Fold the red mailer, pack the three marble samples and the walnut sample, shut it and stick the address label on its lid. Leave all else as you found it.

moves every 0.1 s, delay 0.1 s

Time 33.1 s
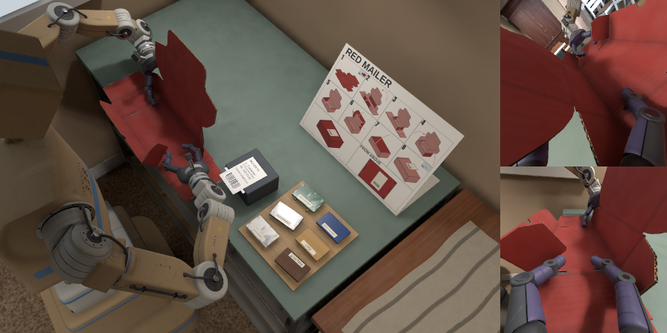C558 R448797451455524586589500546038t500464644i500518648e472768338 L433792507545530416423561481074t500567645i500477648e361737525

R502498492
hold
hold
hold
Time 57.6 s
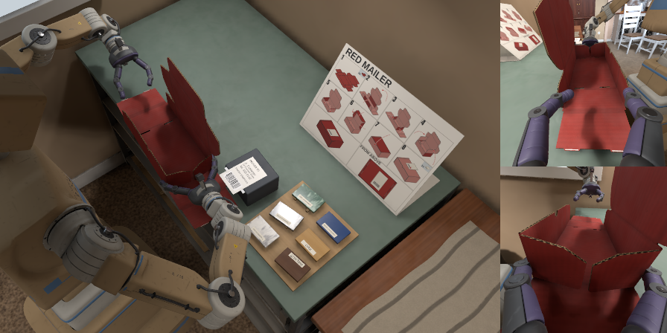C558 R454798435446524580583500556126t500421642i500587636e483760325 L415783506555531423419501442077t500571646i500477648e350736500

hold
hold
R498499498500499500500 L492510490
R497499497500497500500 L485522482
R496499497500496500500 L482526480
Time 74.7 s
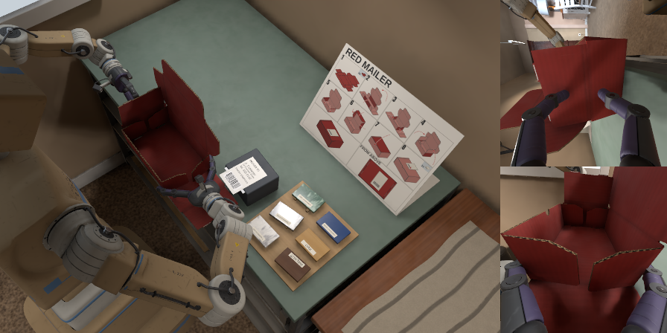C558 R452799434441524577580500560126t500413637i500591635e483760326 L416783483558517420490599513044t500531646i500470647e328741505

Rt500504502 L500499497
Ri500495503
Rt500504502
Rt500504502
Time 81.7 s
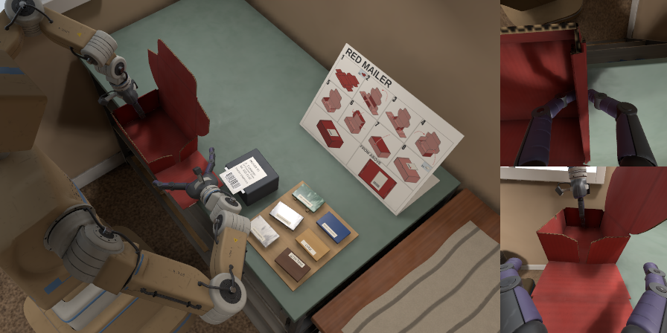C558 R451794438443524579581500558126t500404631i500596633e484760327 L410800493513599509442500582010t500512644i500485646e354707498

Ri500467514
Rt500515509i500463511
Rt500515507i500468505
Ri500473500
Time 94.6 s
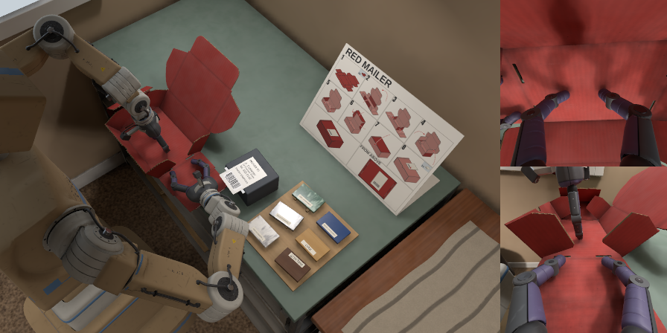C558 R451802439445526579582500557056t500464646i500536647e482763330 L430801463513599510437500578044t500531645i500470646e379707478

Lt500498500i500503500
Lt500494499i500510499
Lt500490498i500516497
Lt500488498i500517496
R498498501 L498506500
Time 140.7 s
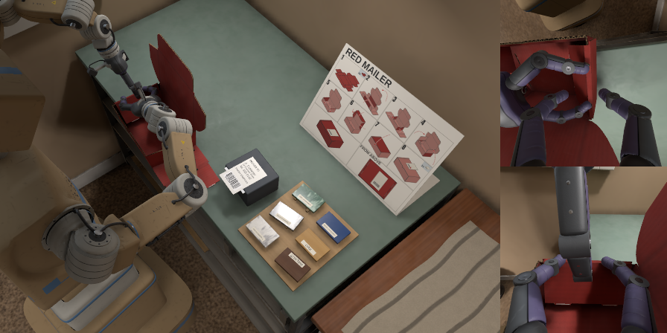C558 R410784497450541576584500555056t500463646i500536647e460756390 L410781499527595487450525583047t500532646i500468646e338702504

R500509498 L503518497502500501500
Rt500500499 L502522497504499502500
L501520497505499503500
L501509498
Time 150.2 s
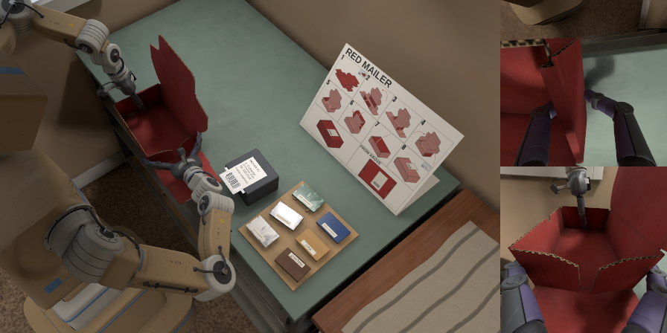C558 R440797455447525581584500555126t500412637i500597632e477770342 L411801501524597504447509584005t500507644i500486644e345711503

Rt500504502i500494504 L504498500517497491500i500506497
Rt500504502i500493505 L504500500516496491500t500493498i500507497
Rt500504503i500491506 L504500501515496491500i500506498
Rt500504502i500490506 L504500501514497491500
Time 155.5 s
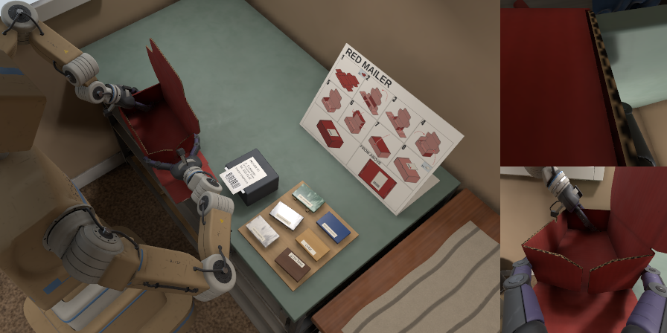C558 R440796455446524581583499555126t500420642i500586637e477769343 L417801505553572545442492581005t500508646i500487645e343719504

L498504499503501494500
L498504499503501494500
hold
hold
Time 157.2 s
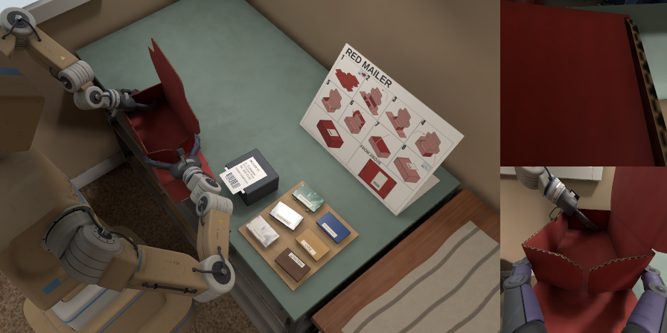C558 R440796455448525582584499554126t500420642i500586637e477770342 L420801505562563548438501579005t500513647i500492643e339725506

L489504501503506512500
L491499501499506514500
L496494500492503512500t500489496
L498494500487503514500t500491496
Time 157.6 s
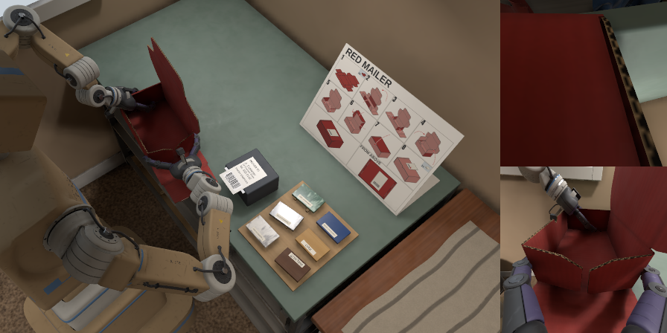C558 R440796456447524581584500554126t500420642i500586637e477770343 L418802506553571547442491581004t500510647i500489644e343722505

L499494501485503517500t500493497i500506498
L500495501484503519500t500494498i500506498
L501496501483503520500
L502496502483502519500i500511496
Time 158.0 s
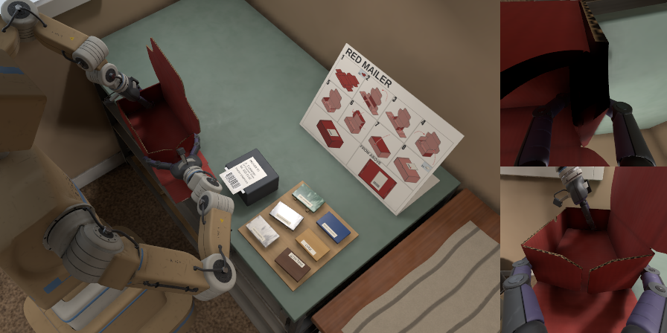C558 R440796455446525581583500555126t500419642i500586637e477769343 L417801506534590528446494584005t500508646i500487645e347715503

L502497501486501515500t500494497i500512495
L501497499492500509500
L499498498497500503500i500513494
hold
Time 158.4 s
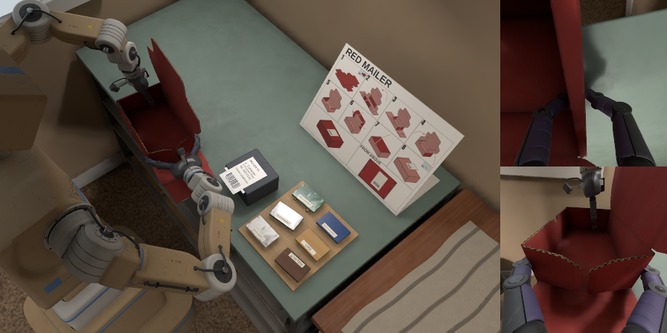C558 R440796455446524581583500555126t500419642i500586637e477769343 L418800506513599508449500586005t500508646i500487645e357713498

hold
L498499502
L497499503
L496499503t500494498i500511496
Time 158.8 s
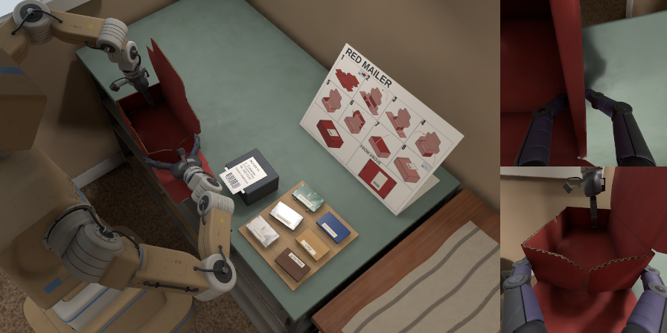C558 R440796455446524581583500555126t500419642i500586637e477769343 L418801506514599508449500586005t500508646i500487645e357713498

hold
hold
hold
Lt500503499i500501500
hold
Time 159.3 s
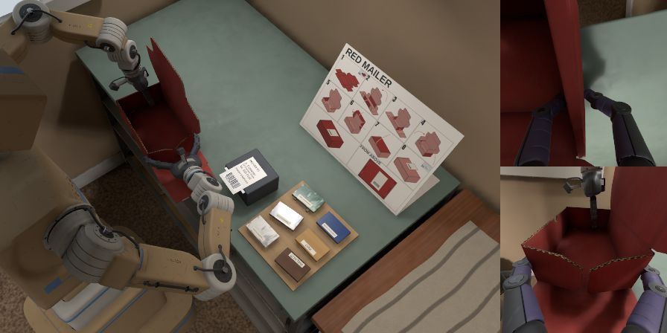C558 R440796455446524581583500555126t500419642i500586637e477769343 L417801507514599508449500586006t500508646i500485646e357713498

Lt500508503
Lt500508502i500502499
Rt500533508i500455511 Lt500508502
Lt500508502
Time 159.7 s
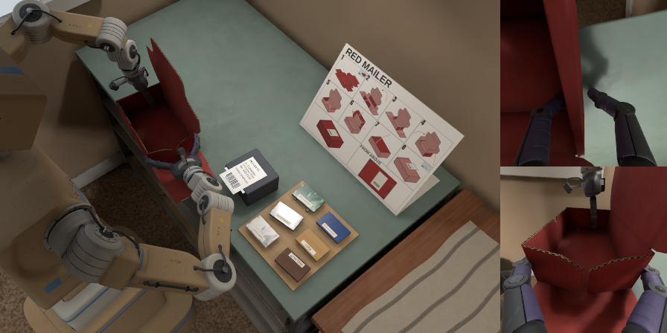C558 R440796455446524581583500555126t500419642i500586637e477769343 L417801507514599508449500586016t500515648i500483647e357713498

Lt500508502
Lt500509502
Lt500509501
Lt500509501
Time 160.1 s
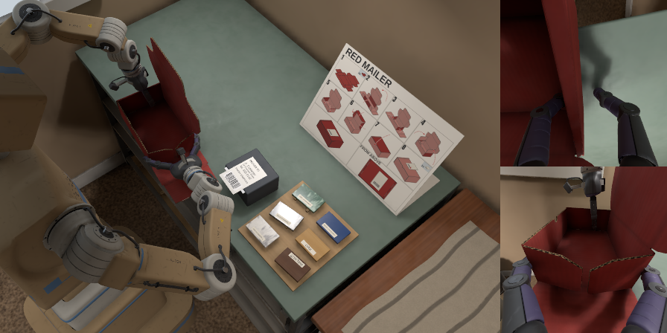C558 R440796455446524581583500555126t500420642i500586637e477769343 L417801507514599508449500586026t500525650i500482647e357713498

Lt500509501
Lt500509501
L499498499501501500500t500529498
L499497499506509499500t500527497
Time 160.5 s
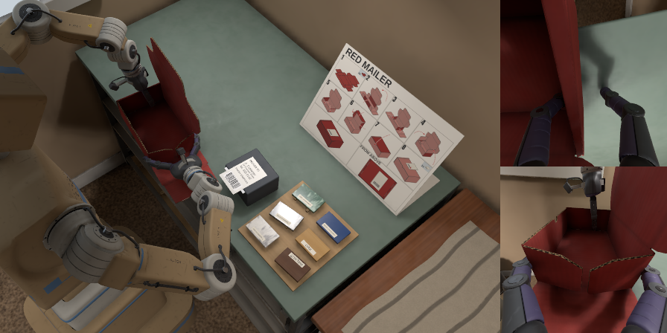C558 R440796455446524581583500555126t500420642i500586637e477769343 L417801507514599508449500586038t500537651i500482647e357713498

L499497498512518498500t500523497
L498496497516524497500t500514498
L498496497518527496500t500510498
L498496497519527496500t500509498
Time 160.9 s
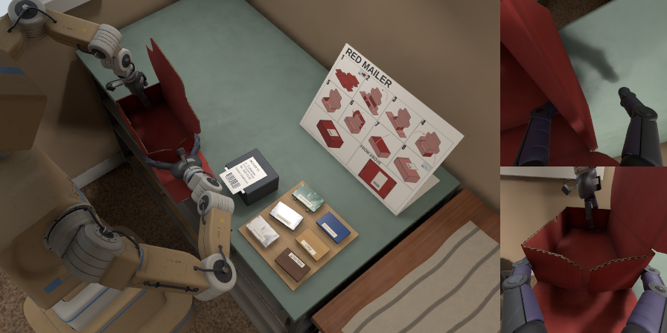C558 R440796455446524581583500556126t500420642i500586637e477769343 L417800507521595522475484595067t500566648i500482647e354711499

L497496496520529497500t500509497
L497496495520530497500t500508498e489498505
L497496495519528496500t500507498e487499506
L497497497512518497500t500507498
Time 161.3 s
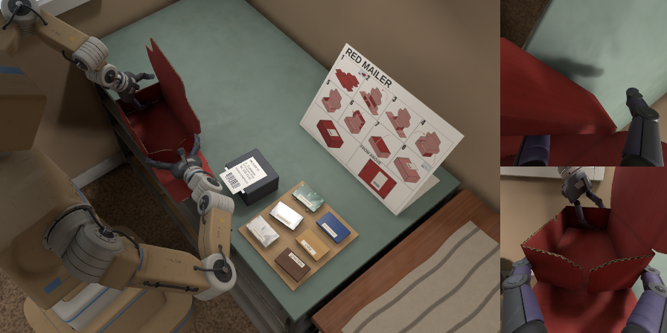C558 R440796455446524581583500556126t500420641i500586637e477769343 L417798505539585536514456589078t500577645i500483647e349709501

L498499499504506499500t500506497
L499499499501501500500t500503498
L499499499t500500499
L499498500t500491504i500479501
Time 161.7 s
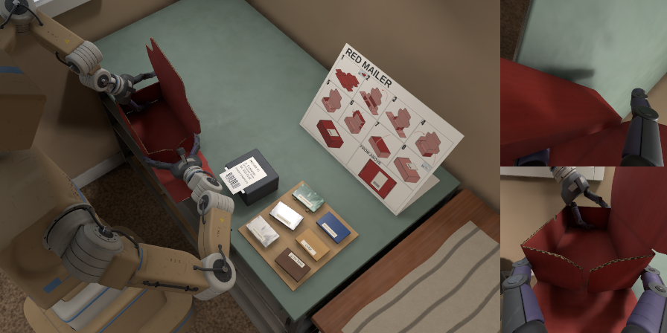C558 R440796455446524581583500556126t500420641i500586637e477769343 L417798505544582537522450583083t500583642i500483646e347709502

L499495503503503501500t500472505i500461498
L499492505506506502500t500466503i500458497
L499493503507506502500i500472496
L499496500507504501500i500485498
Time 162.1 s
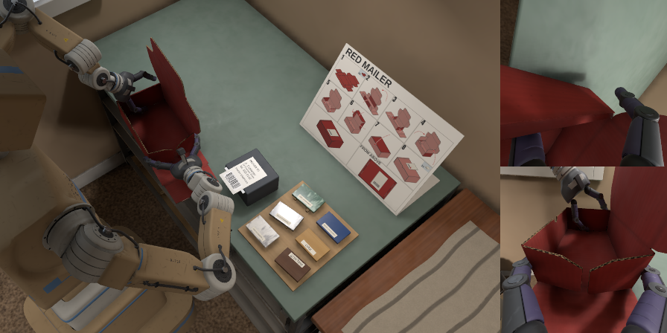C558 R440796455446525581583500555126t500420642i500586637e477769343 L417795507545580540528445578082t500550647i500451645e346708502

L499497499507504501500t500497499
L499497498506504501500i500494500
L499496498506503501500i500496501
L499496499506502501500i500498501
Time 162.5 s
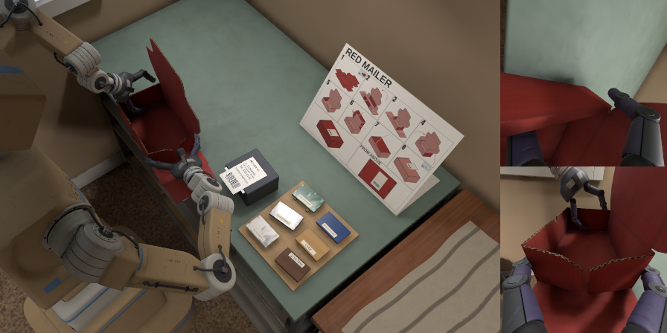C558 R440796455446524581583500555126t500420642i500586637e477769343 L417794507547576545533438571084t500547646i500446645e349707501

L499496499506502500500i500500501
L500495498506502499500i500502501
L499496498505502499500i500504501
L498497497504502499500i500506501
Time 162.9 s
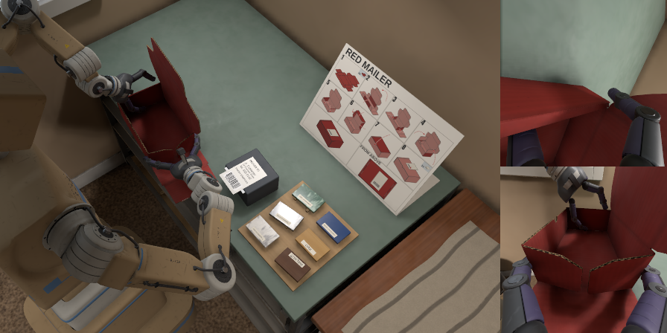C558 R440796455447524581583500555126t500420642i500586637e477769343 L417792506548573549535433565085t500547646i500446646e350707500

L498497497504503499500i500507501
L498497497504503499500i500507501
L497498497503502498500i500507500
L497498497503502498500i500507500
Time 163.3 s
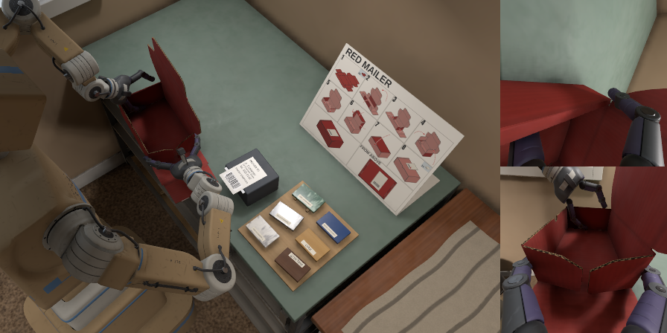C558 R440796455447524581584500555126t500420642i500586637e477769343 L417792506551569551536429560080t500547646i500451647e351707500

L500498496506505501500
L502498495509508504500
L503498495509509506500
L503498496508509507500i500503500e503505499
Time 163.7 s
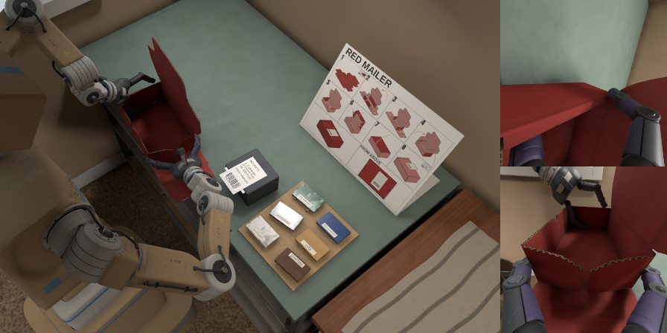C558 R440796455447524581584500555126t500420642i500586637e477769343 L417791504554566553543425550076t500547646i500455647e353707499

L501498497
L500498498502502501500i500502500
hold
L499499499500500500500
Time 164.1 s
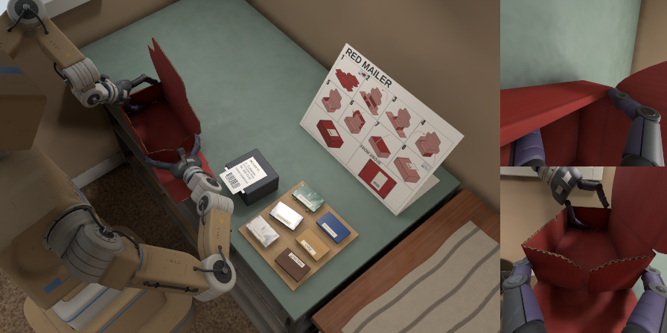C558 R440796455447524581584500555126t500420642i500586637e477769343 L418791503554565553550424542076t500547646i500455647e354708499

hold
L499500499501501502500i500501500
L500501498501502503500
L500501498500502503500
L499502498499501504500i500500499
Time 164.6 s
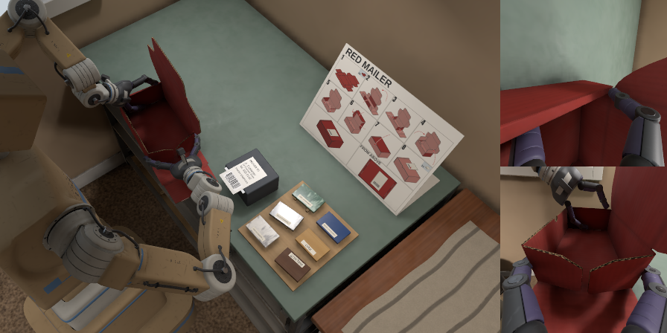C558 R440796455447524581584500555126t500420642i500586637e477769343 L418792503553566553552425541076t500547646i500455647e355708499

Rt500533509i500456512 L498503499498500504500t500499500
L498504499498500503500
L498505500498500503500i500498500
L497506500498500503500t500495501
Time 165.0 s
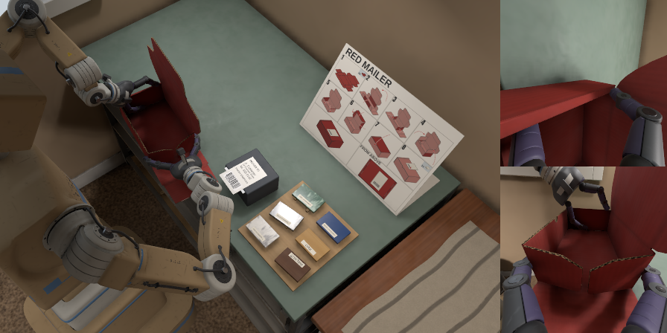C558 R440796455447524581584500555126t500420642i500586637e477769343 L418793503551569551555428542077t500550646i500456646e355708498

hold
Lt500491501i500497501
L498504502t500490501
Lt500489501
Lt500488501
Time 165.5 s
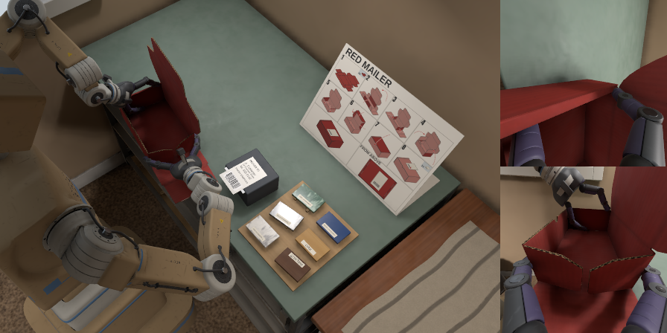C558 R440796455447524581583500555126t500420642i500586637e477769343 L418794502551570550557429542082t500552646i500454647e355709498

Lt500490501i500506500
L495505502497499505500t500490500i500509499
L493505503495499508500t500491500
L493506504495499509500
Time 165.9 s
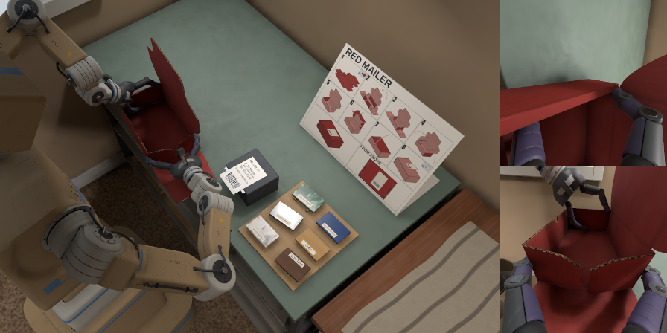C558 R440796455447524581583500555126t500420642i500586637e477769343 L418794502548572549559431542078t500553646i500459647e355708498

L493507504495499509500i500503500
L492508504494499509500t500485501i500503500
L492508504494498508500t500483501i500505500
L493509505495498506500t500483501i500502500
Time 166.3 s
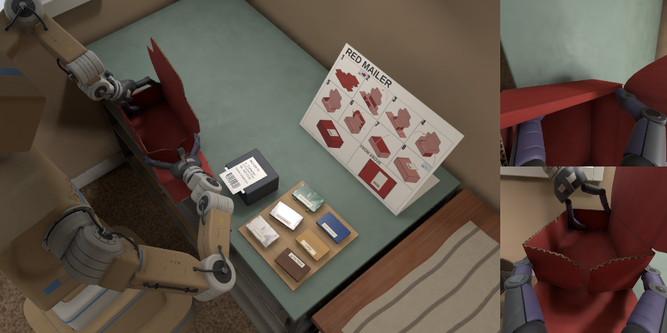C558 R440796455447524581583500555126t500420642i500587637e477769343 L417794502543578546565438544077t500557645i500463646e354706498

Lt500484501i500500501
Lt500485501i500498500
Lt500485502i500497500
L495508505497497503500t500486502i500496500
L496505504500497498500
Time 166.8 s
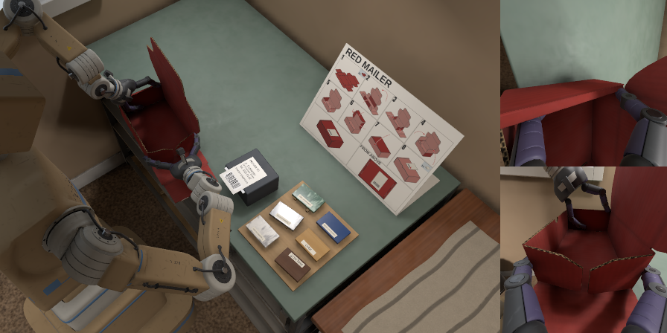C558 R440796455447524581583500555126t500420642i500587637e477769343 L417794502542579545566439544078t500558644i500463646e354706498

L498501503502497493500
L498497502503497491500t500489501i500494500
L498494501503497492500
L499494500501497493500t500492500i500501500
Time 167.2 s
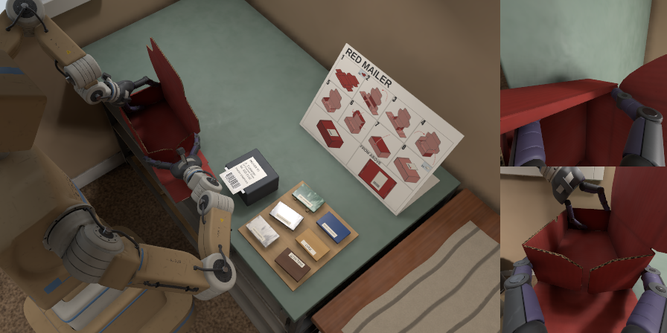C558 R440796456446525581583499555126t500420642i500586637e477769343 L417793502550571550557430542076t500550646i500458647e354708499

L499495500500497495500
L499496501500497497500i500503500
L499498500499498499500
hold
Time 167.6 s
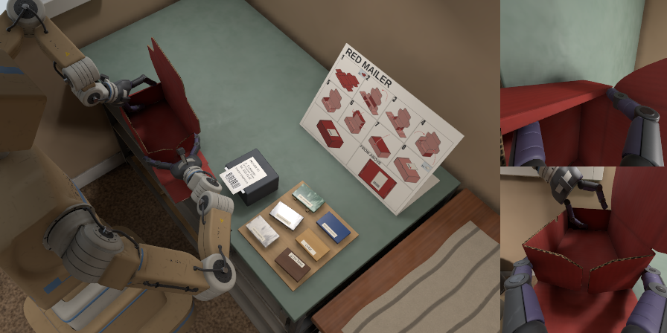C558 R440796455447525581584500555126t500420642i500587637e477769343 L417791503552567552551426544071t500544646i500457647e354708499

hold
L498500500499500502500
L498502499498500504500
L497505499497500505500
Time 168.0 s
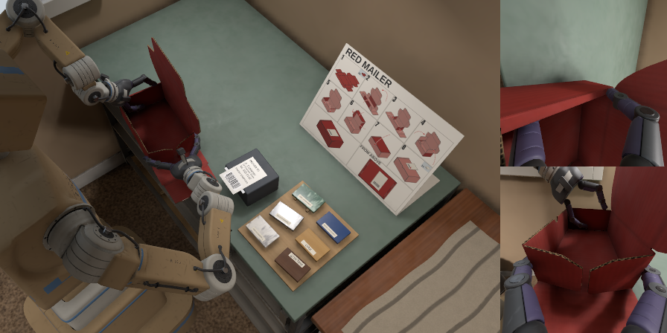C558 R440796455447524581584500555126t500420642i500586637e477769343 L417792503551569551552428546070t500545646i500458647e354708499

L497508499496500507500e502499499
L498509499495500508500e502497498
L498509499494500509500e501499499
L498509498495501508500
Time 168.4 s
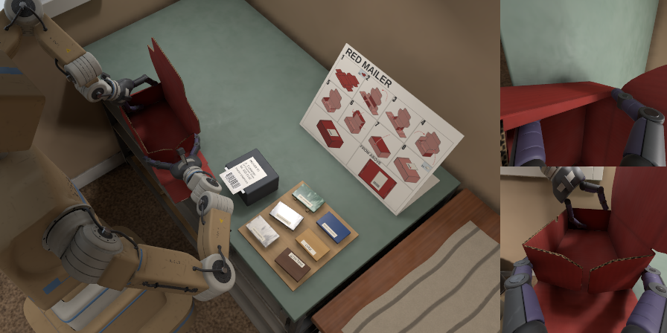C558 R440796455447524581584500555126t500420642i500587637e477769343 L417793503545575548557434549075t500553645i500461646e354706498

L498508498497501505500
hold
hold
L498510498496501508500
L497512498494501511500
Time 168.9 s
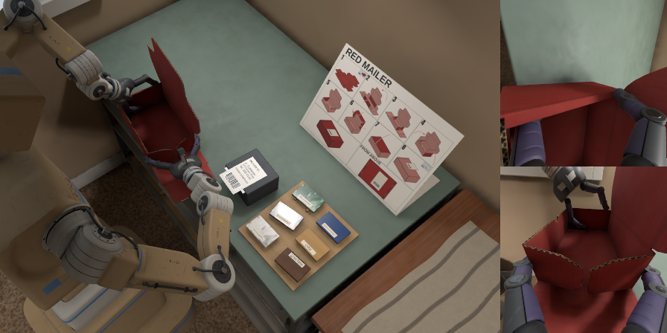C558 R440796455447524581584500555126t500420642i500587637e477769343 L416793503544577547558436550078t500555644i500461646e354706498

L496514497494501512500
L495515496494502511500
L496514497494502510500
hold
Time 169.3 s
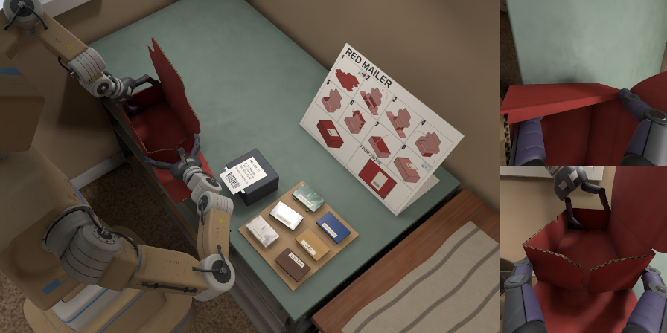C558 R440796455447524581584500555126t500420642i500587637e477769343 L415794502538581544562442553085t500563643i500462646e355705498

hold
L497513497497504507500
L497512496498505507500
L497512495498505508500
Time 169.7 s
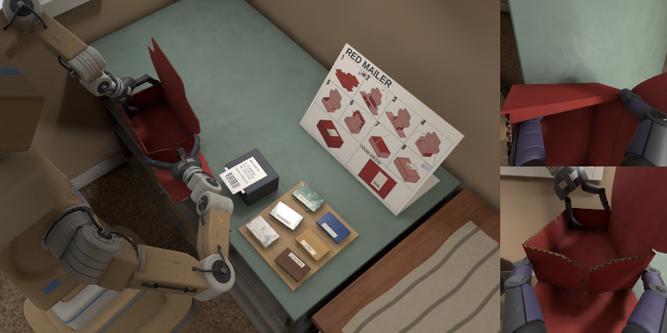C558 R440796455447524581584500555126t500420642i500587637e477769343 L415794502538582544562443553086t500564642i500461646e354705498

L497512495498505509500
hold
L496512495498505508500
hold
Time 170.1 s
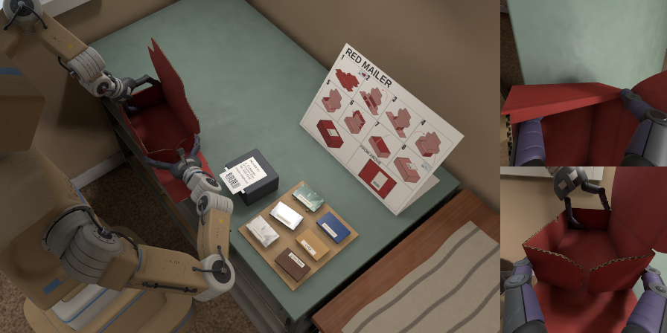C558 R440796455447525581584500555126t500420642i500586637e477769343 L415794502538582544563443552086t500564642i500461646e354705498

hold
L501507498501504502500
Rt500533508i500455512 L505503501504502496500
L507499503505502493500
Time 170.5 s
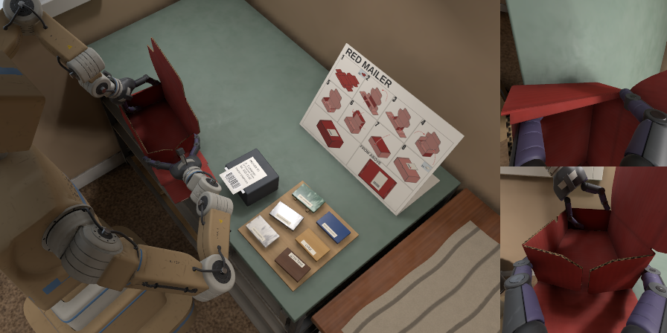C558 R440796455447525581584500555126t500420642i500586637e477770343 L416794502541579546560439551085t500561644i500459646e354707498

L507495502506503493500
L506494502506502494500
L505494501505502494500
L502497500502502498500
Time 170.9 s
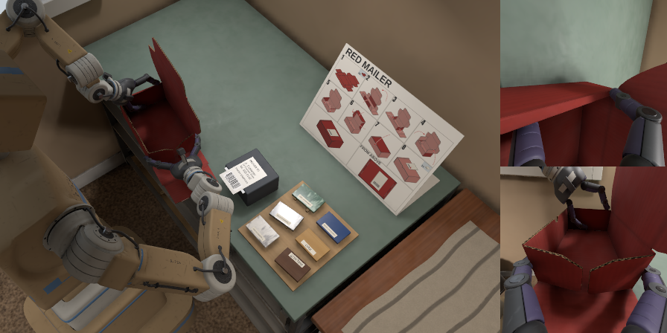C558 R440796455447525581584500554126t500420642i500587637e477769342 L419792504550570551553429546075t500547646i500456646e354708499

L499500499500501503500
L497502498499501505500
L497504497498501505500
hold
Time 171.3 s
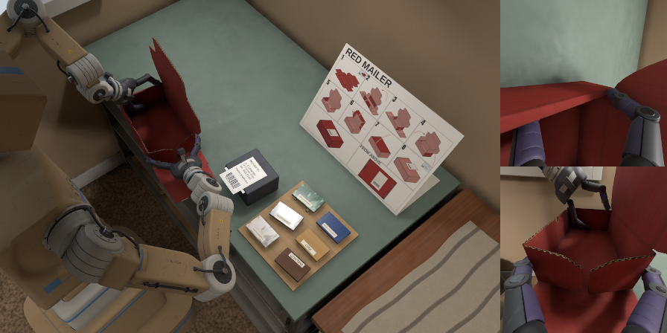C558 R440796455447524581584500554126t500421642i500587637e477770342 L420792504550570551554429545071t500546646i500458647e354708499

L498503499499501502500
L498502499
L498502499499500502500
hold
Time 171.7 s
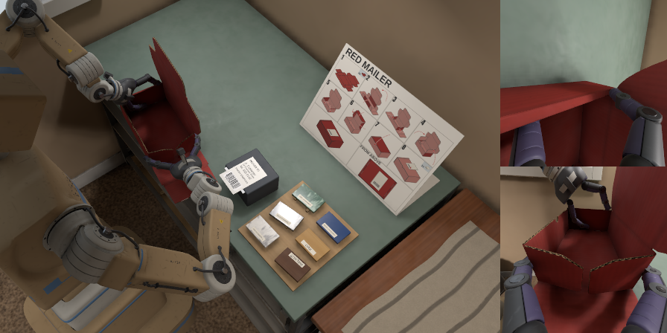C558 R440796455447524581584500554126t500421642i500587636e477770342 L419792504549572550556430545072t500549645i500460646e354708499

Rt500532508i500453512
L498503499499501502500
L496506498497501506500
L494509496495501510500e505497497
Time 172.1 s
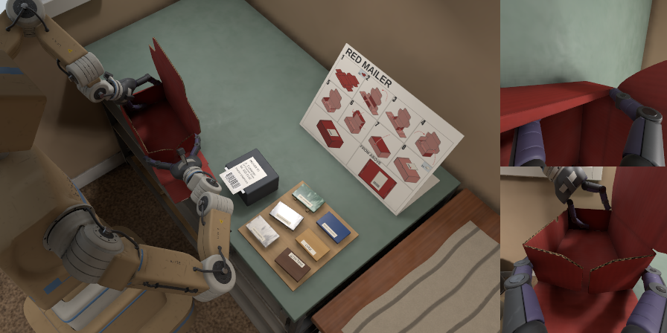C558 R440796455447524581584500554126t500421642i500587636e477770343 L419792504549572550556431545073t500549645i500460646e354708499

L493511495494501512500e506496496
L493513495494502513500
L494514496494502512500
L495515496494502511500
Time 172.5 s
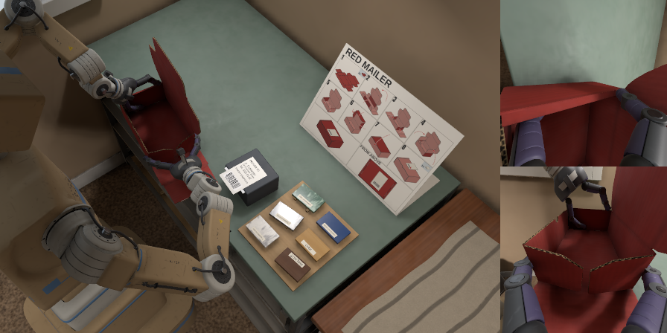C558 R440796455447524581584500554126t500421642i500587636e477769343 L417794502540580545563440549083t500561643i500461646e355705497

L496515497
L497514497496502508500
hold
hold
L497515498496503509500
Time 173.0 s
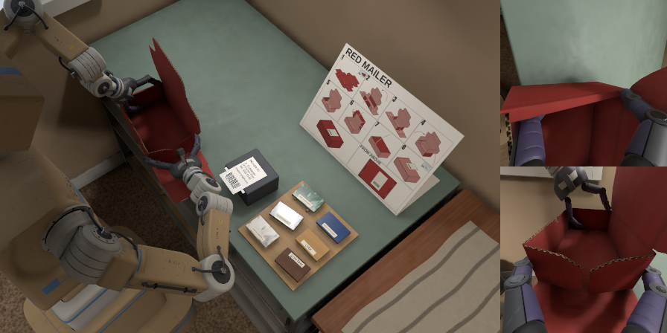C558 R440796455447524582584500554126t500421642i500587636e477769343 L416794502538581544565442550086t500564642i500462646e355705497

L496515499496505510500
L496517498495505512500
L495518498495504513500
L495518498495504512500
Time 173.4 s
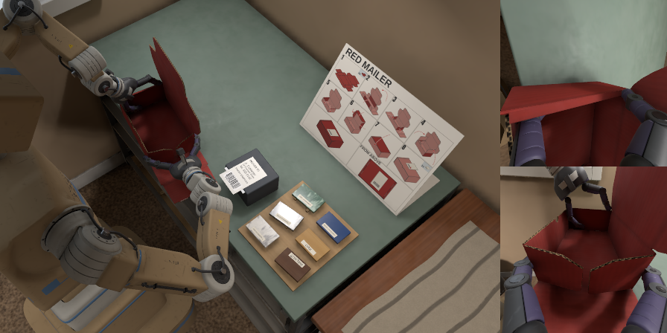C558 R440796455448524582584500554126t500421642i500587636e477769343 L416794502537582543567444549088t500567641i500463646e355705498

hold
hold
L499513499499502506500
L502508501501501499500
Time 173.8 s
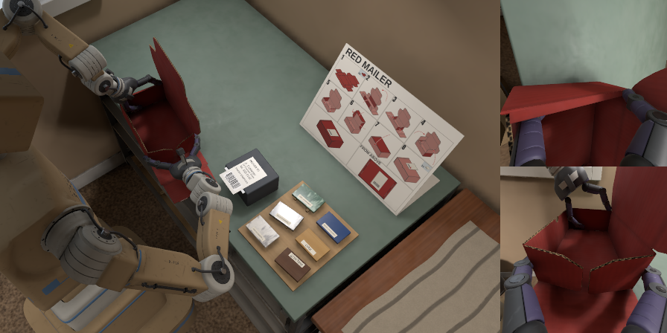C558 R440796455448524582584500554126t500421642i500587636e477769343 L416794502537582543566444550088t500567641i500463646e355705498

L504503502503501494500
L504498503505500492500
L503494502506500491500
L503491500506501491500
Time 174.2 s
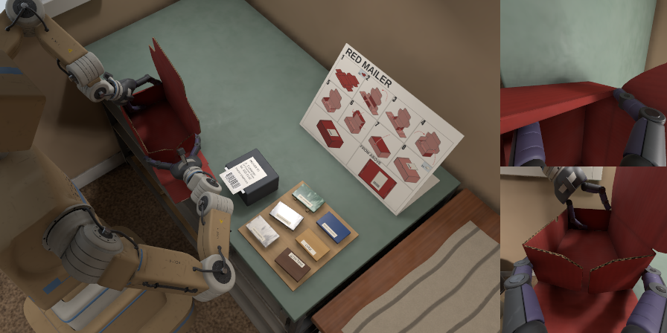C558 R440796455447525581584500554126t500421642i500587637e477769343 L419793504550571550555429545077t500550645i500457646e354708499

L502492497504500493500
Rt500531508i500452512 L502495494501499496500t500500501i500498500
Lt500503500i500496500
hold
